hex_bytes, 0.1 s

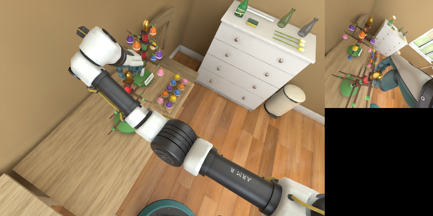R -50 498 446, 1 100 1, 63 -1 78, 23, tips 16 27 124, 24 64 125, 6 66 126, -10 42 56, -22 41 51. Base. Camera 904, 14 84 52, 99 -16 0

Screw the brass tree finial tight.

80080080080D800786E958007BA81380682780780082D80D8007F4800800800800800800800
